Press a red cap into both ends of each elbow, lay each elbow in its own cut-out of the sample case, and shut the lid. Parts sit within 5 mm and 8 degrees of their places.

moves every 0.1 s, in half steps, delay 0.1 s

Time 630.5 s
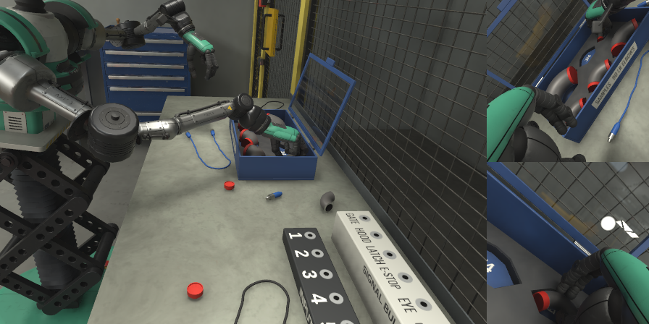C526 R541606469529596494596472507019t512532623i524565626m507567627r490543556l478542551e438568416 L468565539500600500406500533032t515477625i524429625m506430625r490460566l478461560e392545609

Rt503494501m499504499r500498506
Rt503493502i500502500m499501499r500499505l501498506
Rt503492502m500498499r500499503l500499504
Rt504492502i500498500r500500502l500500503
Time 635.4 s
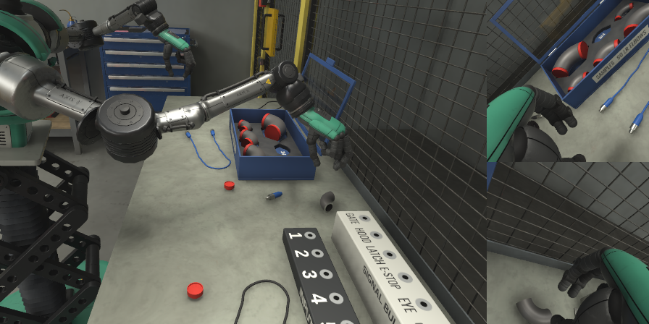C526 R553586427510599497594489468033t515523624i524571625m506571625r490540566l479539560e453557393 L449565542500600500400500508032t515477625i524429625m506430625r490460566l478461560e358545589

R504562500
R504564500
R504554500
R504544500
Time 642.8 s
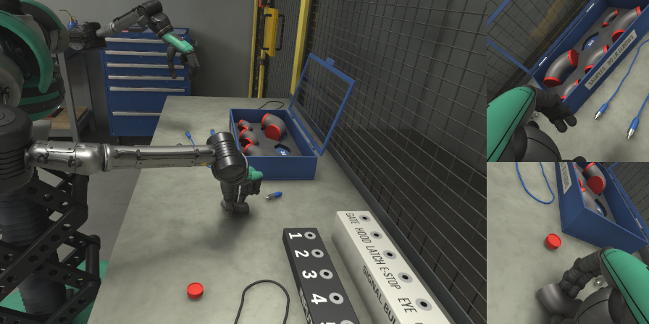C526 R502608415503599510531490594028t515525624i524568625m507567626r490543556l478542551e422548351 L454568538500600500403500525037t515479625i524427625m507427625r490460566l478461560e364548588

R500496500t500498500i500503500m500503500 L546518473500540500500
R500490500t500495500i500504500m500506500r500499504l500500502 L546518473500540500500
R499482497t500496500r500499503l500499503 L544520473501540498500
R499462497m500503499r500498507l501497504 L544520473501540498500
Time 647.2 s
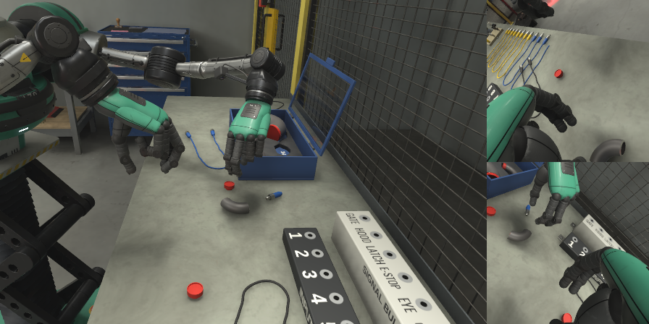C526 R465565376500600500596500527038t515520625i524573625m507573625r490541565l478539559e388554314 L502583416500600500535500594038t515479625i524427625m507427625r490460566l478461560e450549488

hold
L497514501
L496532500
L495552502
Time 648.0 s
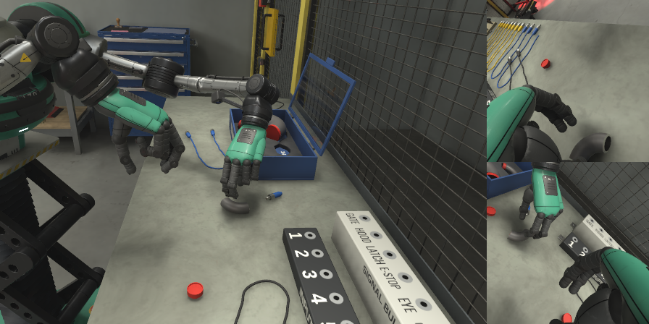C526 R465565376500600500596500527038t515520625i524573625m507573625r490541565l478539559e388554314 L501600416500600500534500594038t515479625i524427625m507427625r490460566l478461560e448558490

L498542499
L500538500
L500534500
L500524500
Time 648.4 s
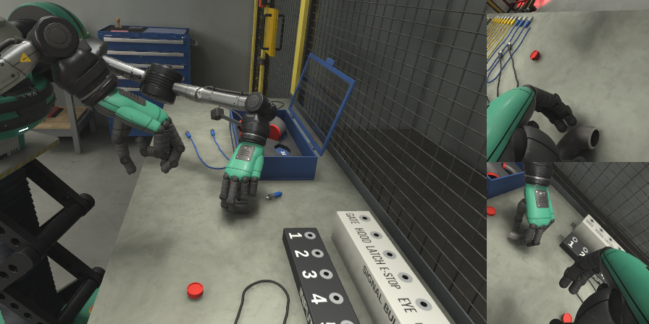C526 R465565376500600500596500527038t515520625i524573625m507573625r490541565l478539559e388554314 L501608416500600500534500594038t515479625i524427625m507427625r490460566l478461560e447561489

L498516499
L497508501
hold
hold
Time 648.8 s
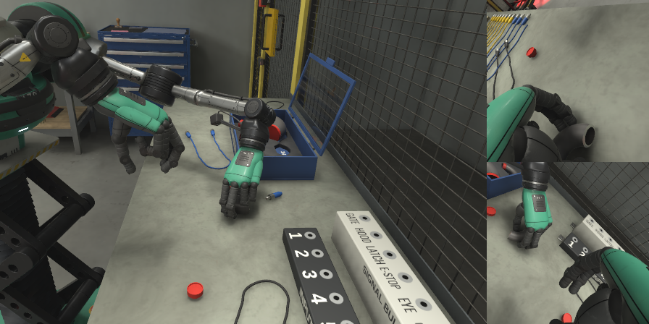C526 R465565376500600500596500527038t515520625i524573625m507573625r490541565l478539559e388554314 L501611416500600500534500594038t514480625i524427625m506427625r490460566l478461560e447562489

L501498498
L501492498
L501490498
hold
hold
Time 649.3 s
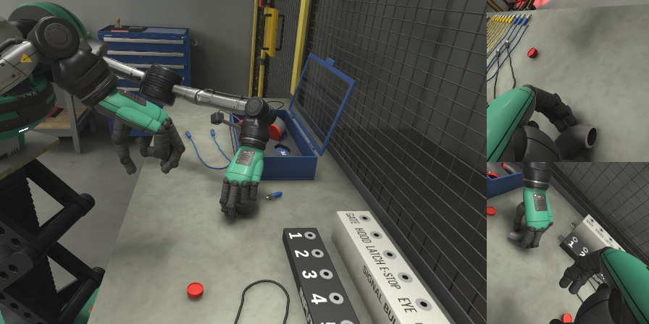C526 R465565376500600500596500527038t515520625i524573625m507573625r490541565l478539559e388554314 L501610416500600500534500594038t515480625i524427625m506427625r490460566l478461560e447562488

hold
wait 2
L499500497
hold
hold
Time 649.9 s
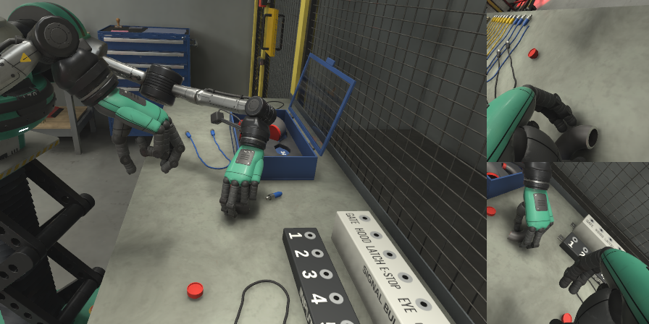C526 R465565376500600500596500527038t515520624i524573625m507573625r490541565l478539559e388554314 L501609416500600500534500594038t515480625i524427625m506427625r490460566l478461560e447562488

hold
Lt500494500i500505500m500505500
hold
Lt500494500i500505500m500505500
Lt500495500i500505500m500505500
Lt500495500i500505500m500505500
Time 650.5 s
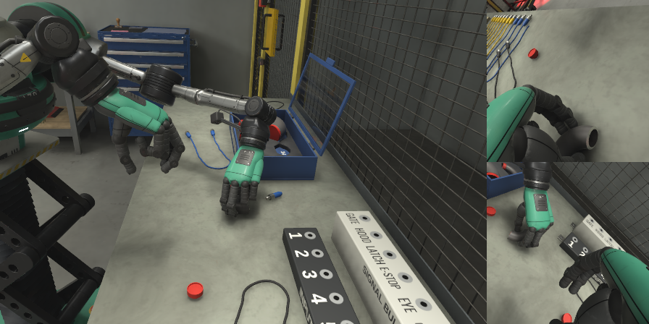C526 R465565376500600500596500527038t515520625i524573625m507573625r490541565l478539559e388554314 L501609416500600500534500594026t515473625i524432625m506432625r490460566l478461560e447562488

Lt500495500i500505500m500505500
Lt500494498i499503499m500503499
Lt502481493i498508497m499508496r500500498l501500498
Lt503469487i498514495m499514493r500500497
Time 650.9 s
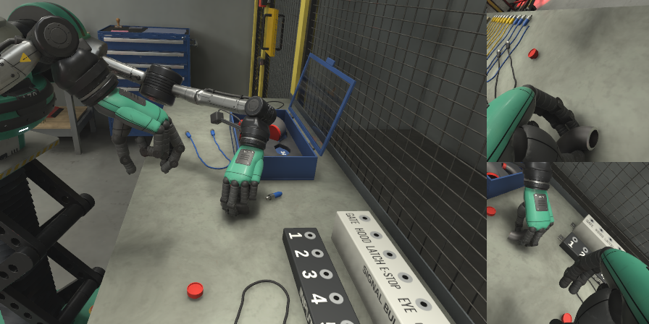C526 R465565376500600500596500527038t515520625i524573625m507573625r490541565l478539559e388554314 L501609416500600500534500594021t515472625i524435625m507435626r490460566l478461560e447562488

Lt504467486i498516495m499515493r500500497l501500497
L498498499i498517494m500516493r500500497
Lr500500497l501500497
Lm499516493r500500497
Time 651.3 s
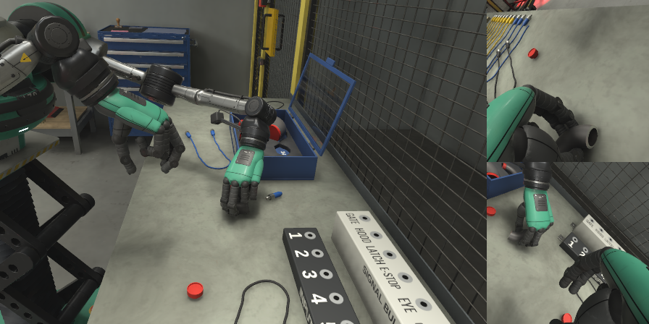C526 R465565376500600500596500527038t515520625i524573625m507573625r490541565l478539559e388554314 L501610416500600500534500594019t515469624i524435625m506435625r490460563l479461557e447562488

Lr500500497l500500498
Lr500499497l500500498
hold
Lr500499498l500499498
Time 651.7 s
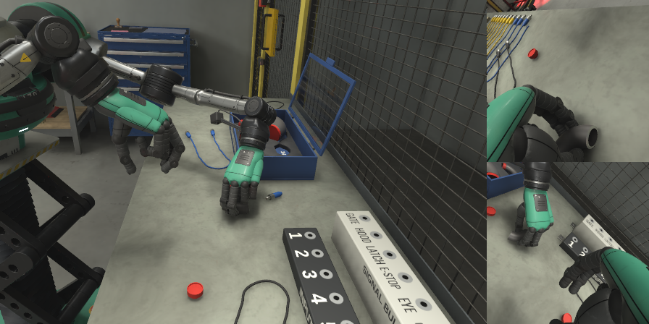C526 R465565376500600500596500527038t515520625i524573625m507573625r490541565l478539559e388554314 L501610415500600500534500594019t515469624i524436625m506436625r490460559l479461554e447562488

R504504495500502500500t500501500m499499500 L500492500
R512512487500506500500 L500482500
R525522476500512500500 L500464500t503469486r500499499l500499499e507482509
R538534461500518500500 L499444502e508474512
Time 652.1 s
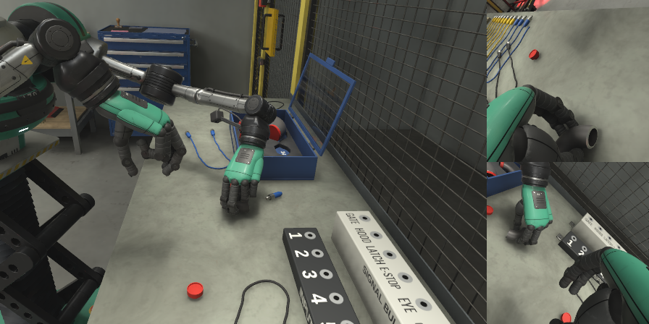C526 R466566375500600500597500525037t515521625i524573625m506573625r490541565l478539559e388554314 L501608415500600500534500594019t515469624i524436625m506436625r490459557l479460552e447561488

R548544453500520500500 L496430509500494500500
R552546448500522500500 L491426518500484500500t503469487r499499499l500499499
R551548450500524500500 L484432533500472500500
R550546451498524499500 L478442547500460500500
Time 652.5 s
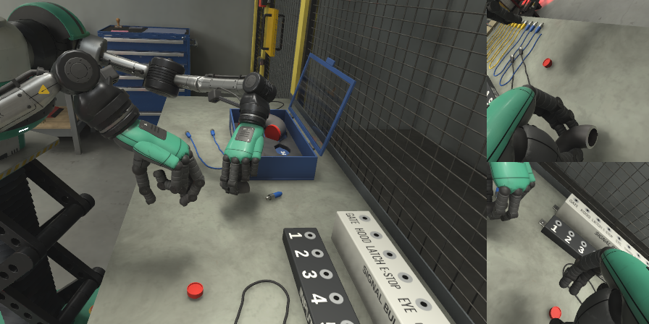C526 R477576364500600500600500509037t515521625i524573625m506573625r490541565l478539559e388558315 L499593418500600500526500597019t515469624i524436625m506436625r490458556l478458551e448557498

R542538457498520499500 L472454558500452500500
R530528469499514497500 L469458559499448502500
R518516482501508498500 L469462559499448502500
R508506492 L469462559498448499500e465484585
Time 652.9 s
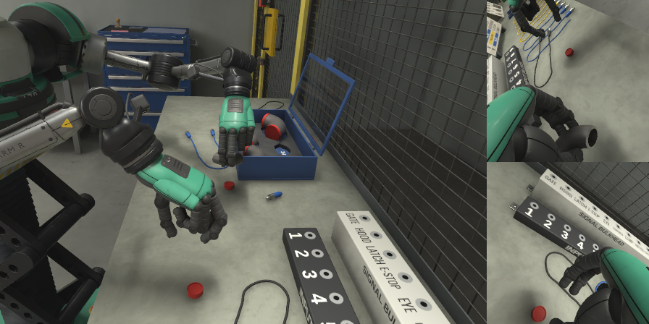C526 R485584356500600500600500496037t515521625i524573625m506573625r490541565l478539559e389560317 L494583430500600500491500600019t515469624i524436625m506436625r490458556l478458551e442557518

L469462559500448500500
R498498499498500499500 L469462559499448502500
L471462560499448502500
L471462560499448502500
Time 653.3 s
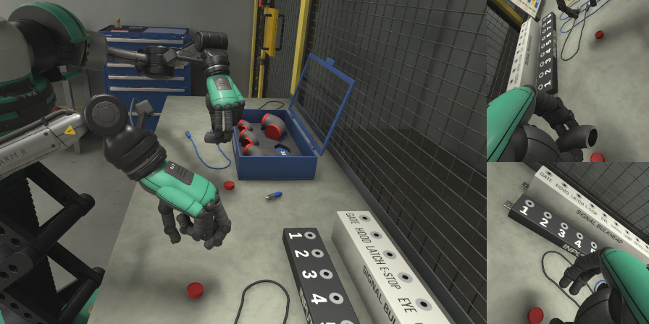C526 R486584355500600500600500496037t515521625i524573625m506573625r490541565l478539559e389560317 L488576441501600500458501591019t515469624i524436625m506436625r490458556l478458551e436554531

L472462558499450502500
L470464557500450500500
L475468550502458501500
L483476536501468503500
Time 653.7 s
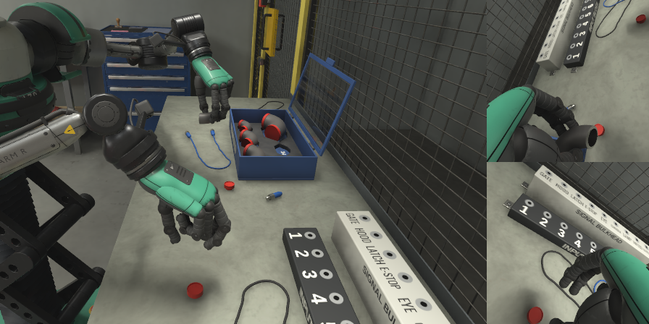C526 R486584355500600500600500496037t515521625i524573625m506573625r490541565l478539559e389560317 L481568455501600500424501566019t515469624i524436625m506436625r490458556l478458551e426548544

L490486520499482502500
L497494507500492500500
hold
hold
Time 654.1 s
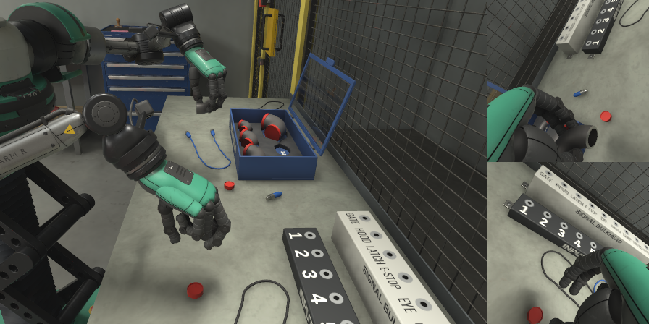C526 R486584355500600500600500496037t515521625i524573625m506573625r490541565l478539559e389560317 L480565459500600499417501556019t515469624i524436625m506436625r490458556l478458551e425547545

hold
R500514500
R498534499
R499560497
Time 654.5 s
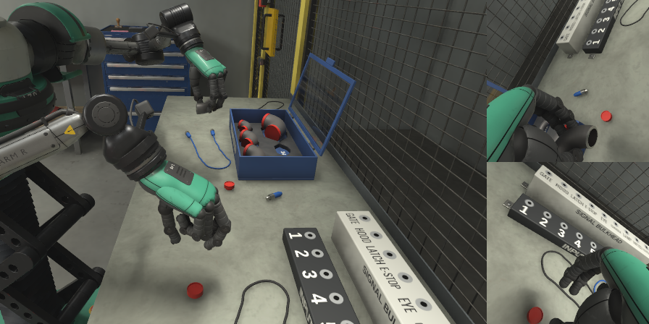C526 R486586355500600500600500496037t515521625i524573625m506573625r490541565l478539559e389561317 L480565459500600500417500556019t515469624i524436625m506436625r490458556l478458551e425547545

R500574496
R499574497
R499564497
R498554499
